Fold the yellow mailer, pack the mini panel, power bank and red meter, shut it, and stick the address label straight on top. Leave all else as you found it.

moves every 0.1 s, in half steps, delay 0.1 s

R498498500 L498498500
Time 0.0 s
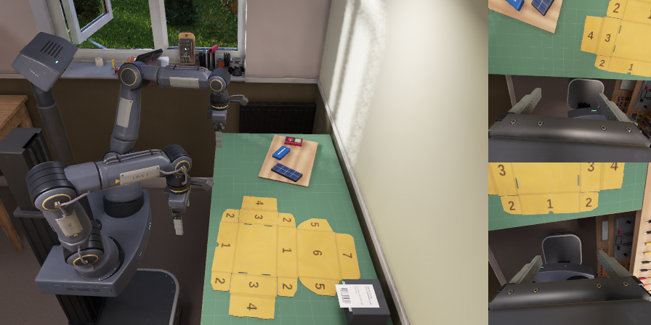C538 R458717455500600500496500400110e393646414 L483701546500600500496500400110e407648563

R498494500 L498494500
R498486500e500486500 L498484500e500486500
R498472500e500470500 L498470500e500470500
R498458500e500460500 L498458500e500460500
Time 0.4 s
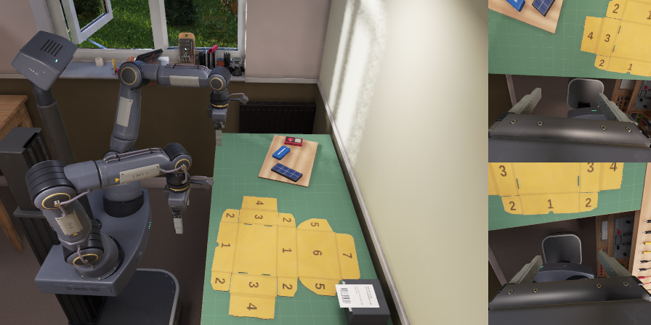C538 R458715455500600500496500400110e393645414 L484699546500600500496500400110e407647563

R498448500e500460500 L496450499e502460500
R498450500e500460500 L498450498e502460498
R498456500e500460500 L498456500e502460498
R498460500e500460500 L498460500e500460500
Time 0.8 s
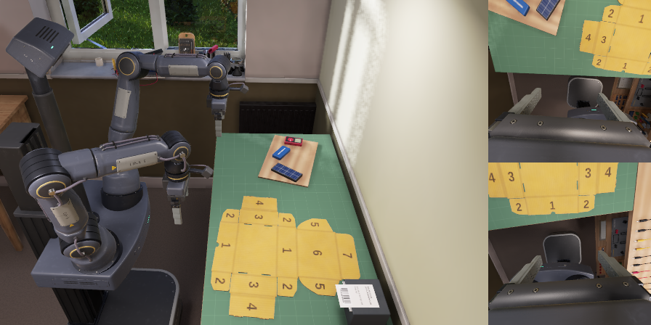C538 R458704455500600500496500400110e393636414 L484689546500600500496500400110e407638563

R498460500e500460500 L498460500e500460500
R498460500e500458500 L498458500e500458500
R498460500e500460500 L498458500e500460500
R496462499e500460500 L498460500e500460500
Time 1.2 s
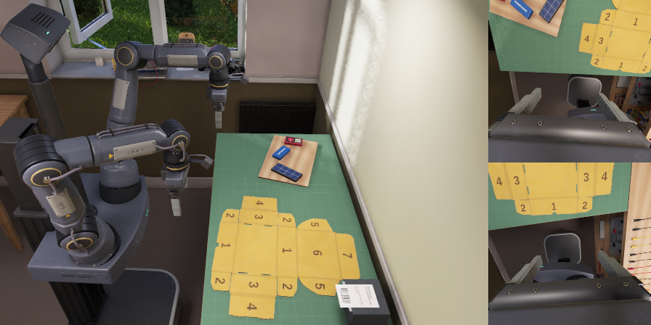C538 R458696455500600500496500400110e393627414 L484680546500600500496500400110e407629563

R496460501e500460500 L498460500e500460500
R498458500e502460500 L496460499e500460500
R498464500e502460500 L496464499e500460500
R498474500e504460501 L498472500e500460502
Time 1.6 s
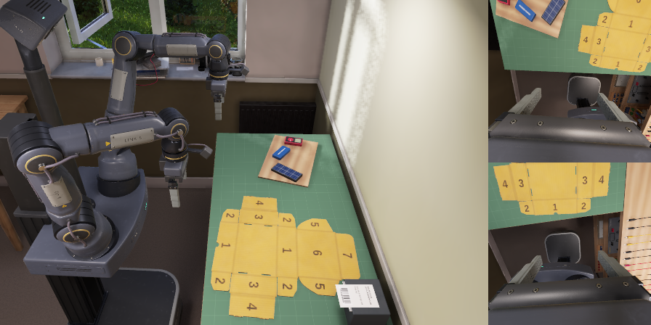C538 R458687455500600500496500400110e393619414 L483671546500600500496500400110e407620563

R498486500e502476500 L498486500e500476500
hold
hold
hold
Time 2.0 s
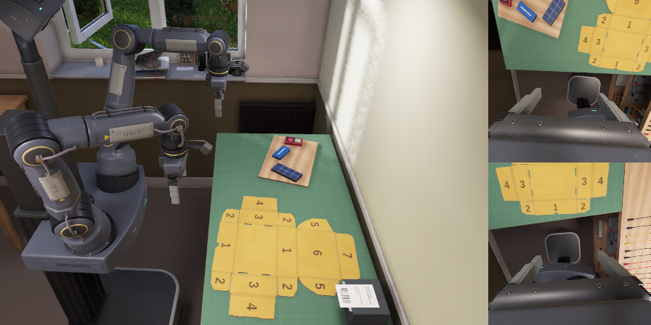C538 R458685455500600500496500400110e393613414 L483669546500600500496500400110e407615563

hold
hold
B503505496
B509516487
B517529476
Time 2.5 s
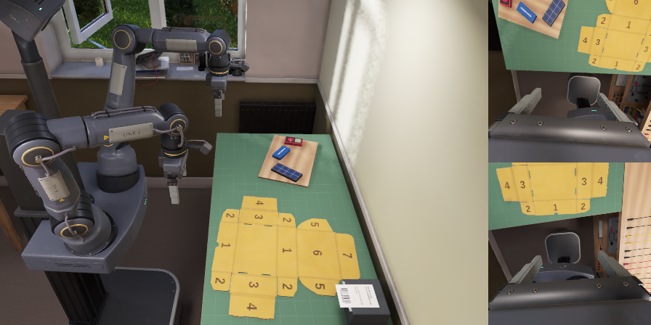C538 R458684455500600500495500400110e393613414 L484668546500600500495500400110e408615563

B523539467
B528546461
B530549458
B530549458
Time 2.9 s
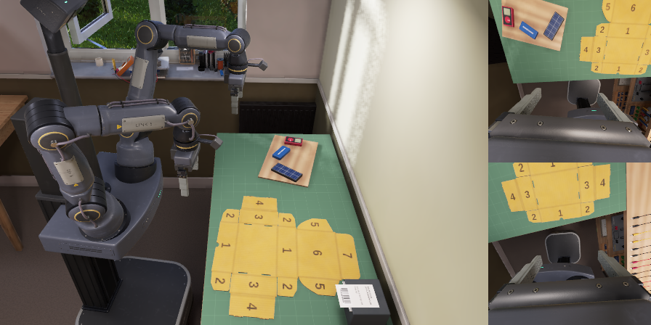C538 R465684463500600500486500401110e396613427 L499669551500600500487500401110e424615575

B527545461
B522537468
B515526477
B508514488
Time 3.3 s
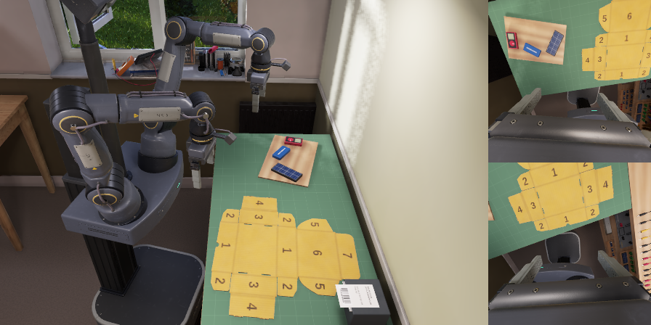C538 R475685472500600500474500403110e402613443 L520669555500600500474500403110e447615586

hold
hold
L498498500
hold
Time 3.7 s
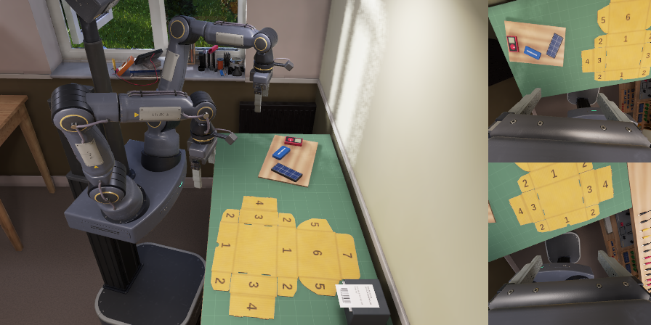C538 R475684471500600500473500404110e402613446 L521669554500600500473500404110e451615588

hold
hold
hold
R517520495503486496460 L484526477500512500460
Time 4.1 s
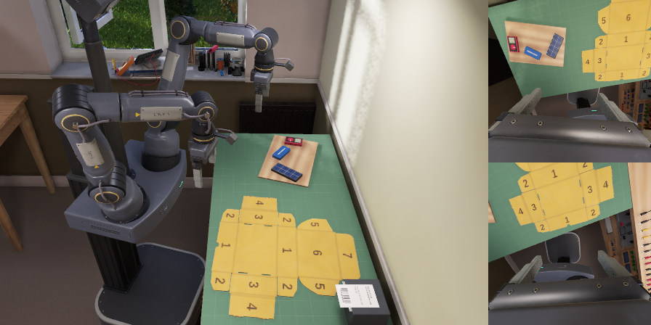C538 R476684472500600500473500404110e403613446 L522669554500600500473500404110e451615588

R539542488506470491500 L471554454500524502460
R549550486508466489500 L469562446498528502460
R549550486508466489500 L465562445498528502500
R547548488506466489500 L465562447498528502460
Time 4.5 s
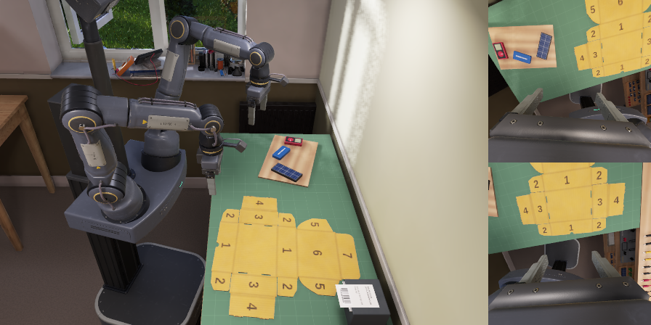C538 R485693470505600505493505400079e408614446 L517680545499600499458499409096e451615588

R545548487506464489500 L466562447498528502460
R547548488506464489500 L466562447498528502460
R547550486506466489500 L465562445498528502460
R547548486508466489500 L466562447498528502460
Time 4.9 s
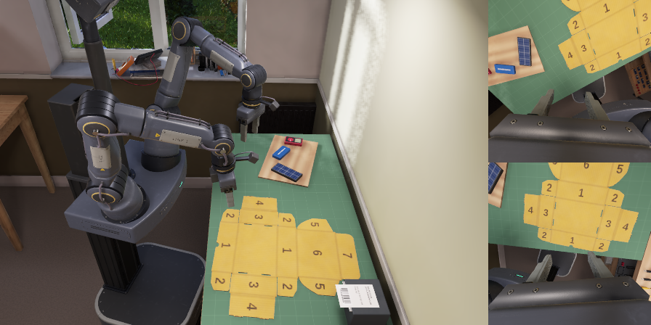C538 R495704467510599512520510403070e417616445 L510694533497600499439497421053e454615585

R547546488508466489500 L468562450500528502462
R547548488506466489500 L466562447498528502500
R547548488506466489500 L466562447498528502500
R547548488506466489500 L466560447498528502500
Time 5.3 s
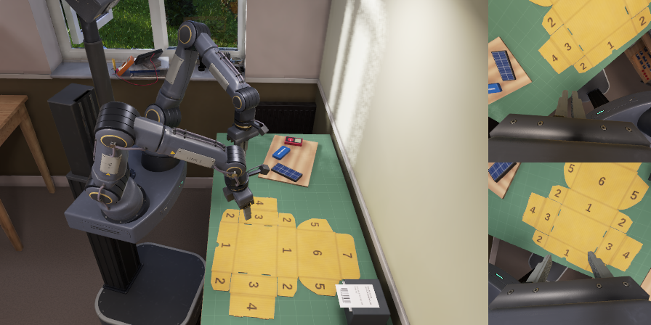C538 R506715464513597520545512412070e428621441 L503708522495600498424495435006e460617579

R547548488508464489500 L466562447498528502500
R544548489508466489500 L468560448498526502500
R546548490506466489500 L466562447498528502500
R546550492506466489500 L466562447498528502500
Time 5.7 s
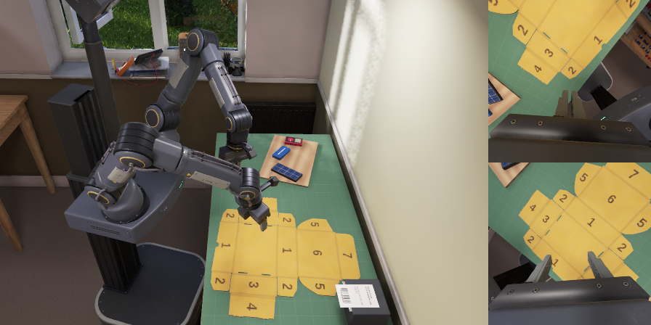C538 R517726461514595530568513428070e440630434 L496722510494600499412494453006e468620570

R546550494506466489500 L468562450500528502500
R545554500508466489500 L466564447500528502500
R542554505508466489500 L468562448498528502500
R538556513506464489500 L466562447498528502500
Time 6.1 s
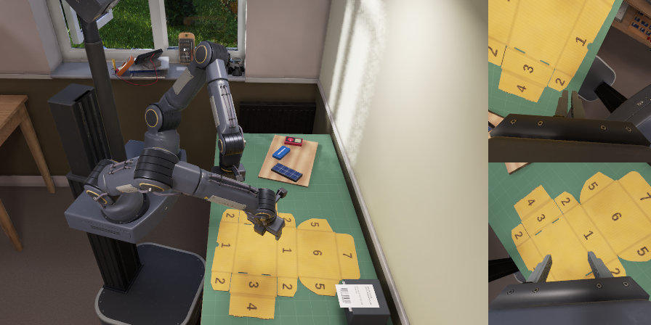C538 R527738460512592538585511448070e451644428 L489736498492600500404492472006e476626558

R535556520506464487500 L466562447498528502500
R527556531506466489500 L466562447498528502500
R524552537506466489500 L466562449498528502500
R521552542506466489500 L466564447498528502500
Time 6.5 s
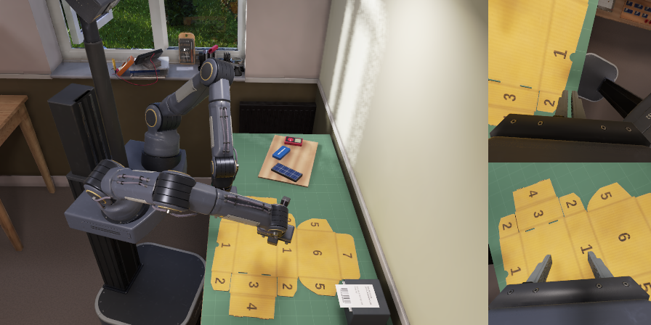C538 R534750465508589545596505473070e460659426 L483750486490600501401490493006e481635543

R518550538506470491500 L470558452498526502500
R510530524505482493500 L482534473498516500500
L491510492498506500500
hold
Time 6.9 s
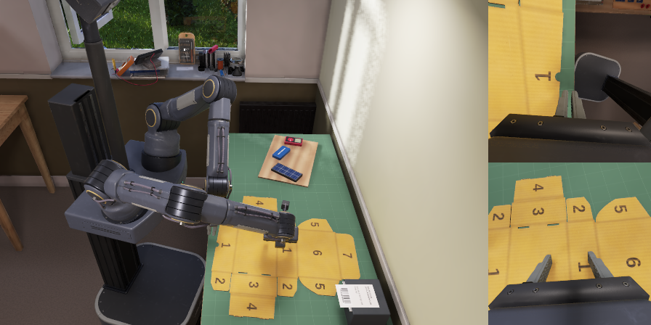C538 R538759471504586550600500491070e467671427 L478760478490599501401490509006e483645531

R500496502498500500500 L500498502
R500498502
hold
hold
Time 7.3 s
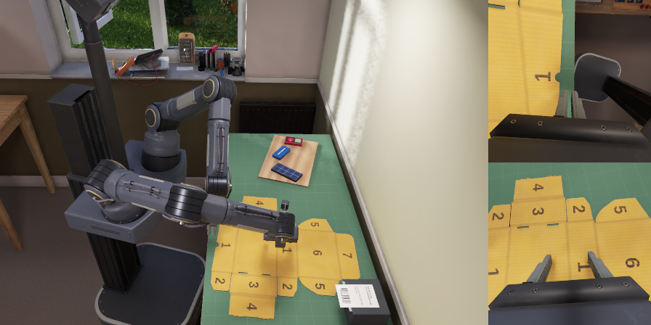C538 R538759471505587550600500491070e467671428 L478760478490599501401490509006e483645531

hold
L497496504
R497496504
hold
hold
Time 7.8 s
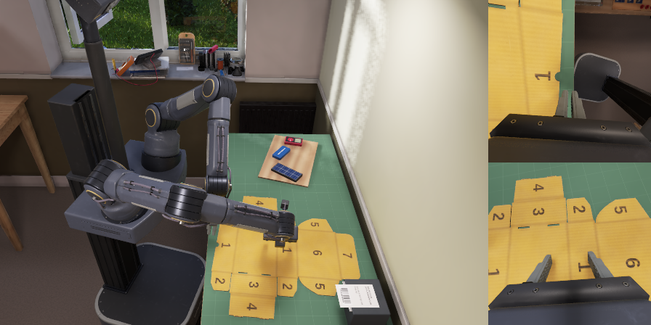C538 R537759471505587550600500491070e467671428 L478760478490599501401490509006e483644532

hold
Le515512509
Le535526522
Le546536530
Le547542531
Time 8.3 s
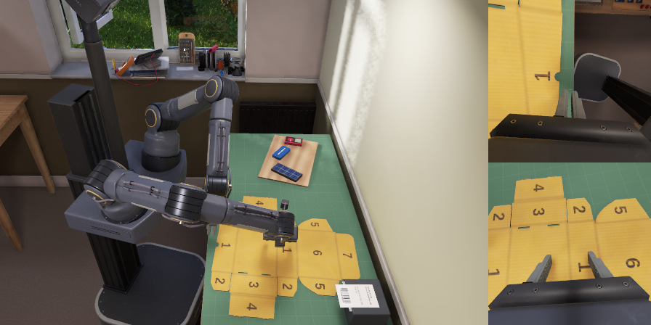C538 R537759471505587550600500491070e467671428 L477760478490599501401490509006e486647534

Le546548530
Le545554532
Le543560532
Le541564532
